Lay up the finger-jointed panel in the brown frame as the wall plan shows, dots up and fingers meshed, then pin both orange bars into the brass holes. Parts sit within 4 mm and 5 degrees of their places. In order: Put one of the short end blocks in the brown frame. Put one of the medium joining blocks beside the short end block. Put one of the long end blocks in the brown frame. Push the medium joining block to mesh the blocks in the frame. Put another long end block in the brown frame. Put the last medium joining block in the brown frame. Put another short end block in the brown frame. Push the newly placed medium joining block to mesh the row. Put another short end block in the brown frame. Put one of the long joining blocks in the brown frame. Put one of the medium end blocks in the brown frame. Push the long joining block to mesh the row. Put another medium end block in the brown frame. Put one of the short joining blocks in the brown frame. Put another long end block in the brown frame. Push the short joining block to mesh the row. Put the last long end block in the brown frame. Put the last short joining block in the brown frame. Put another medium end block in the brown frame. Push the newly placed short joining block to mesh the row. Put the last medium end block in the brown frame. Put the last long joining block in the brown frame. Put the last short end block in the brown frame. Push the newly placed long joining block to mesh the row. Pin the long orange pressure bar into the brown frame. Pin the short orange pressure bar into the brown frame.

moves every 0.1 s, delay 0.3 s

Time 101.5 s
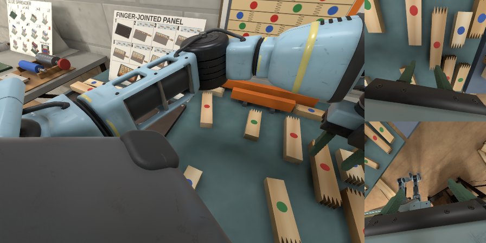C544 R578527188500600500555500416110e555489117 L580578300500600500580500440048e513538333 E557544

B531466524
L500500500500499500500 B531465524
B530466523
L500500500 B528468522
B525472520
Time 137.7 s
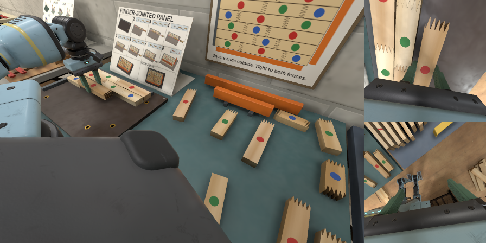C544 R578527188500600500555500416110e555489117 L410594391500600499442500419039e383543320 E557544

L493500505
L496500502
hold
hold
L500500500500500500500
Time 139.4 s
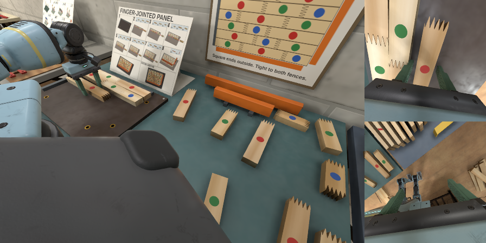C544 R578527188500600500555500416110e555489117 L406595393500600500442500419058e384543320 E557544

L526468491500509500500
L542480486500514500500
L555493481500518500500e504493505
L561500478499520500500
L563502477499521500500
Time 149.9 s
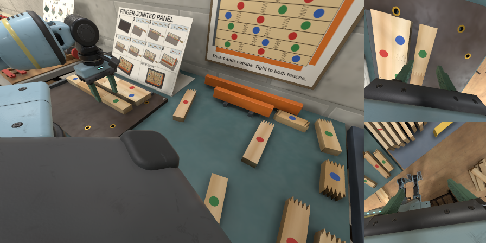C544 R578527188500600500555500416110e555489117 L426587372500600500442500419058e379539312 E557544

L457507507
L473515504500500501500
L486521503
L498517505
L505510508
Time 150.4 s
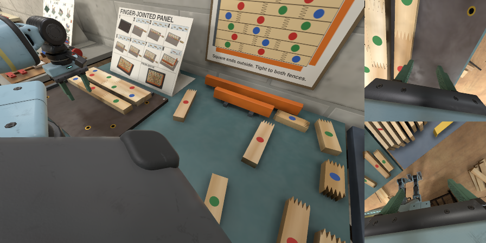C544 R578527188500600500555500416110e555489117 L402591376501600500442500418058e376540304 E557544

L508504510
L508501511
L507501509e505504512
L505501507
hold
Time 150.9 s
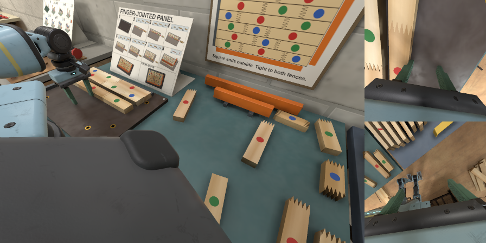C544 R578527188500600500555500416110e555489117 L403596380500600500442500418058e377541309 E557544

hold
hold
L499494498
L498487497
L498475500
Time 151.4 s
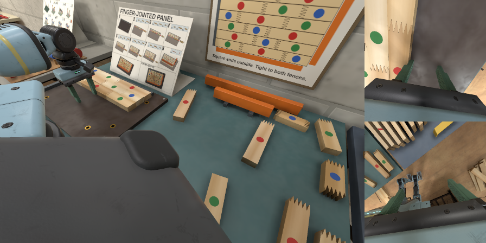C544 R578527188500600500555500416110e555489117 L404596382500600500442500418058e378541310 E557544

L500466506500500500460
L502467518499500500460
L503474530499500500460
L505485541500500500471
L504493545
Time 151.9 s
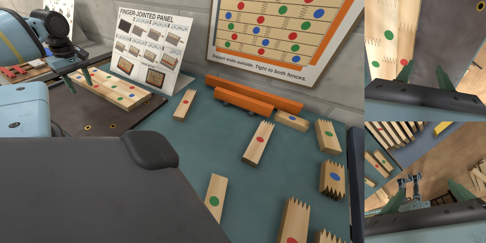C544 R578527188500600500555500416110e555489117 L404583385500600500442500418041e380538313 E557544

L503498537
L502500525
L501500512
hold
hold
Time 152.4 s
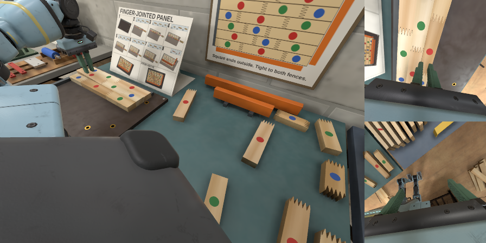C544 R578527188500600500555500416110e555489117 L406578404501600500442500419012e392537330 E557544

hold
hold
B499503500
B497509500
L499501501499500500500 B496515500
B494521500
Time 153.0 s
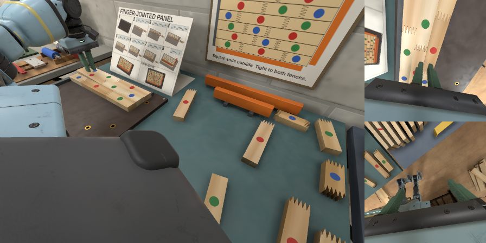C544 R578527188500600500555500416110e554489117 L406578405500600500442500419012e392538331 E557544

B492526500
B491530499
B491533499
B490535500
B489535500
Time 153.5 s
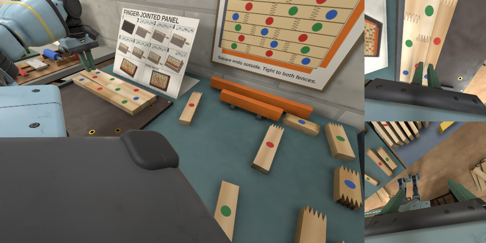C544 R578527188500600500555500416110e553489118 L406578405500600500442500419012e391538333 E557544

B490534500
B490533499
B491530499
B492527500
B494522500
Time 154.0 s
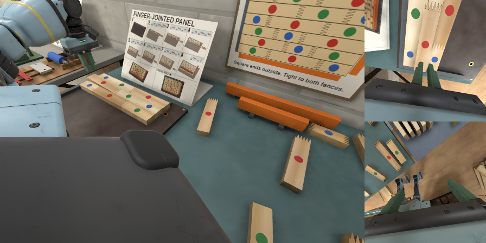C544 R578527188500600500555500416110e553489118 L406578405500600500442500419012e392538333 E557544

B495517500
L501499499 B497511500
hold
hold
hold
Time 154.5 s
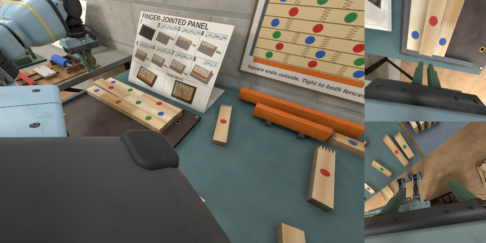C544 R578527188500600500555500416110e555489117 L406578405500600500442500419012e393538332 E557544

hold
hold
L499507501
L499512500
L499513500
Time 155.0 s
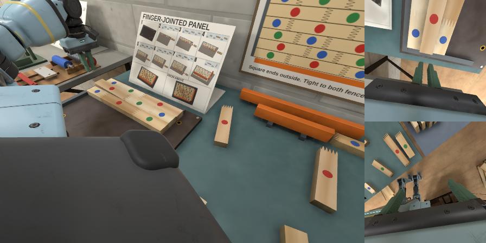C544 R578527188500600500555500416110e555489117 L406578405500600500442500419012e393538332 E557544

L499511501
L499506501
L500502500
hold
hold
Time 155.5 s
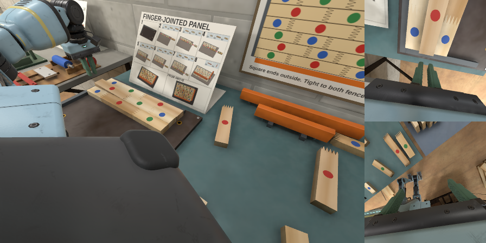C544 R578527188500600500555500416110e555489117 L405583405500600499442500419012e392538331 E557544

hold
L501507500
L502515500
L502518500
L503515500501500500500
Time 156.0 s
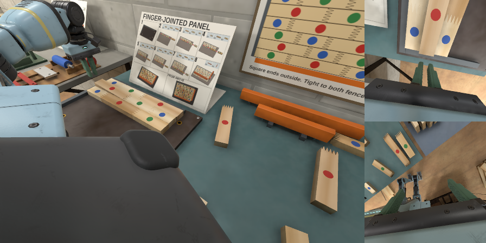C544 R578527188500600500555500416110e555489117 L406585405500600500442500418012e392538331 E557544

L504509499
L504503497
L504501497
L504500498
L503500498
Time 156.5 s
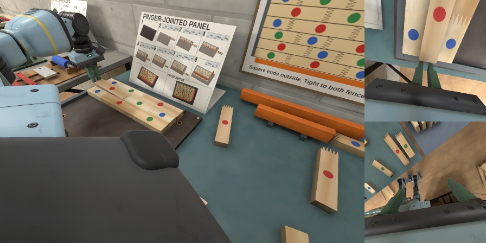C544 R578527188500600500555500416110e555489117 L407591405500600500442500418012e391539330 E557544

L503500498
L503500498
L503500498
hold
hold
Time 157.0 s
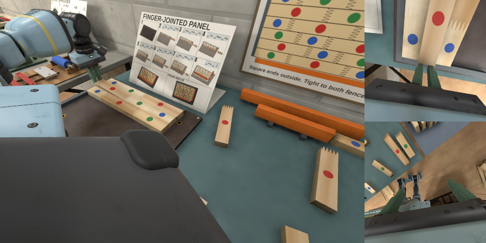C544 R578527188500600500555500416110e555489117 L409591404500600500442500418012e391539329 E557544

hold
L499492500
L500483500
L506476495500502500500
L516474489500504500540
L530481478500506500540e495500495
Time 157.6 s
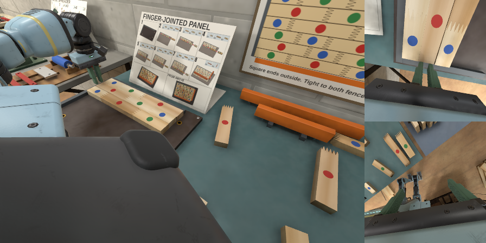C544 R578527188500600500555500416110e555489117 L409589403500600500442500418012e391538329 E557544

L542491469499509500534
L548498464499511499500
L551501461499512499500
L553502461500512499500e500502500
L554502461500512499500e504506506
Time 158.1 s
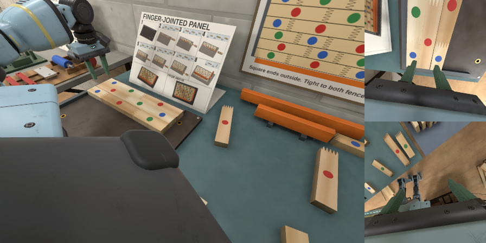C544 R578527188500600500555500416110e555489117 L424580393500600500433500426056e388537326 E557544

L555502461499512499500
L555502461499512500500
L556502460499512500500
L555502460499512499500
L555502460499512499500
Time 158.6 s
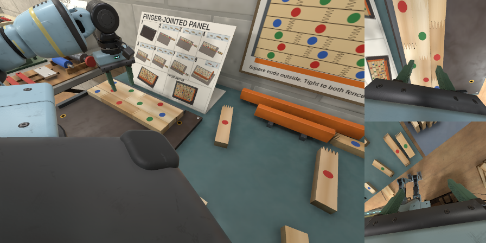C544 R578527188500600500555500416110e555489117 L452580372500600501418500442056e391538330 E557544

L555502460499512499500
L554502459499512499500
L552501459499512499500
L552501456499513500500
L550502455499512500500e563512526
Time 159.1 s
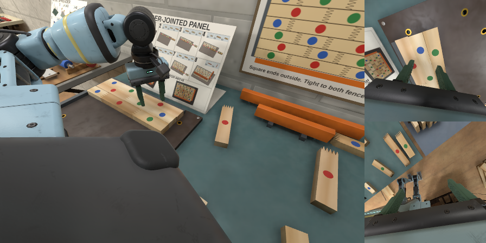C544 R578527188500600500555500416110e555489117 L481581351500600501407500462056e409542345 E557544

L549502454499512499500e568508519
L547501452499512499500e571507513
L544501450499512500500e573508507
L542501449499512500500e572500500
L539502447500512500500e571494493
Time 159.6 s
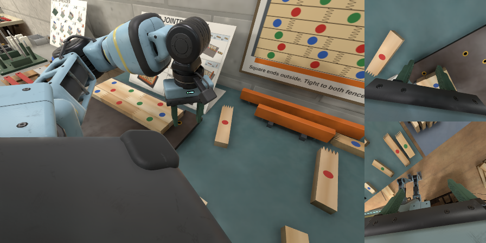C544 R578527188500600500555500416110e555489117 L508582327500600500401500484056e445549358 E557544

L537501445500512499500e569487486
L535501444499512499500e564484481
L533501443499512499500e563487474
L531501442499512500500
L529501441500512500500
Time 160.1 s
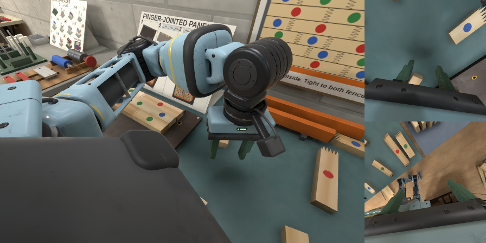C544 R578527188500600500555500416110e555489117 L529582299500600501400500507056e483545353 E557544

L527502442500511499500
L524502444499510499500
L520506453499509499500
L515511465499507499500e524502472
L509516478499504500500
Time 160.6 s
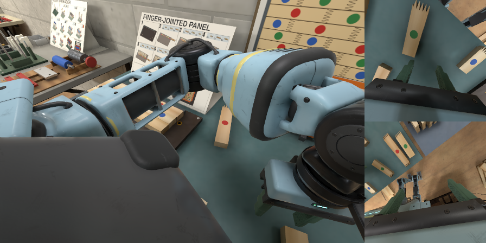C544 R578528188500600500555500416110e555489117 L545584268500600501404499528056e514543333 E557544

L505517490500502500500
L502511496
L501504499
hold
hold
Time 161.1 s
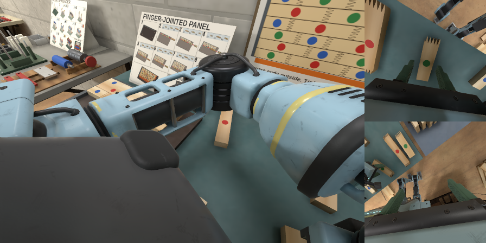C544 R578527188500600500555500416110e555489117 L551590254499600501407499537056e521546323 E557544

hold
L498504504
L496509507
L497515506
L499518502
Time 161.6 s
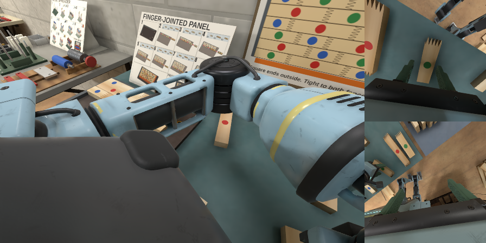C544 R578527188500600500555500416110e555489117 L551591255500600500407500537056e521546324 E557544

L500517500
L500512500
L500506500
hold
hold
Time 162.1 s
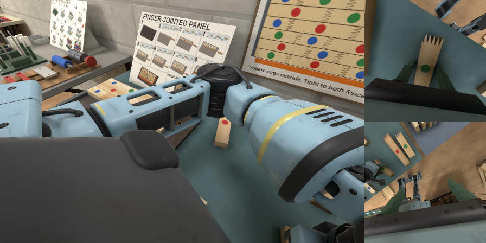C544 R578527188500600500555500416110e555489117 L550599256500600500407500537056e520551326 E557544

L500500500500500499476
hold
hold
hold
hold
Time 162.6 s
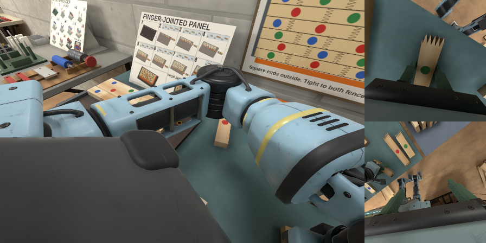C544 R578527188500600500555500416110e555489117 L550600256500600500407500537040e520551326 E557544

hold
L500489500500500500504
L500476501
L499464503500499500500
L497459506500498501500
L493466516500496501500e490480512
L487477528500494500500e479487524
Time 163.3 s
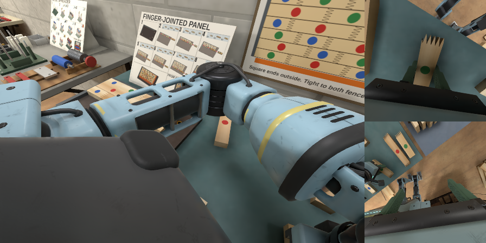C544 R578527188500600500555500416110e555489117 L550593257501600500407500537039e520547326 E557544

L481489543500492500500e467495534
L475497554500489500500e454501542
L472502558500488501500e447506542
L471502557500488501500e443507537
L470502557500488501500e438504532
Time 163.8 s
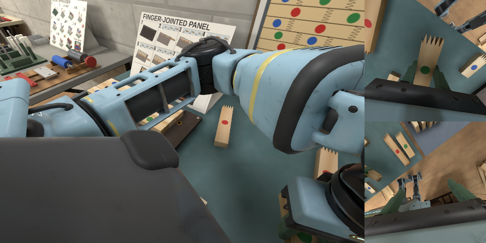C544 R578527188500600500555500416110e555489117 L543580272501600500403501526039e505541340 E557544

L468502557501487500500
L467502556501487500500
L465502555501487501500
L462502553500488501500
L460502552500487500500
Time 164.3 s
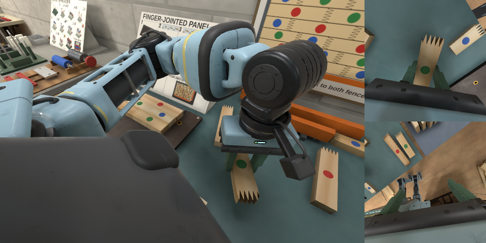C544 R578527188500600500555500416110e555489117 L527581302501600500400501502039e471544356 E557544

L457502550501487500500
L455502547501487501500
L453502544501487501500
L450502542501486501500
L447502539501486500500
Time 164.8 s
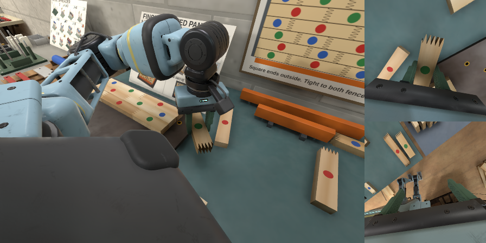C544 R578527188500600500555500416110e555489117 L505582329501600500402501479039e432545355 E557544

L446502536500487500500e445496468
L444501534500487501500
L442501531501487501500
L441502528501487501500
L440502526501487500500e467498462
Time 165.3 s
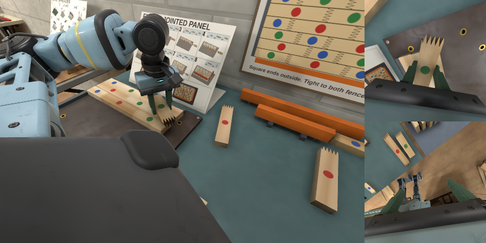C544 R578527188500600500555500416110e555489117 L477583350501600499411500455039e400543339 E557544

L439502523500487501500e473501465
L439501521500488501500e476501466
L438501520500488501500e480499468
L438501519501488501500e484498471
L442501517501488501500e489500478
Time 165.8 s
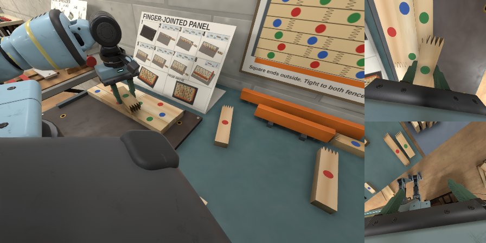C544 R578527188500600500555500416110e555489117 L445585364500600499424500434039e383542319 E557544

L447501515500489501500
L460501511500492500500
L475501507501495500500
L488500503
L497500501500500501500
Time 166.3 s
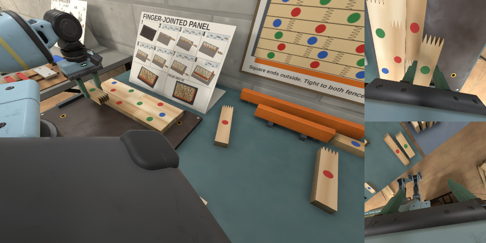C544 R578527188500600500555500416110e555489117 L415585373500600499440500420039e377542307 E557544

hold
hold
hold
hold
hold
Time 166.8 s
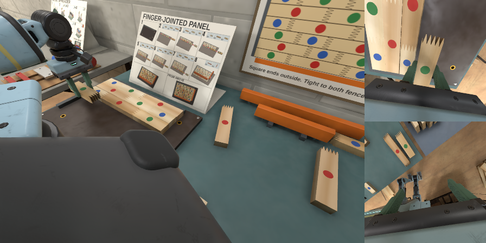C544 R578527188500600500555500416110e555489117 L410586374500600500442500418039e376542307 E557544

hold
L501499500
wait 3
L502508497
L503517494
L502522494e497508494
L501522496500499500500
L499517499
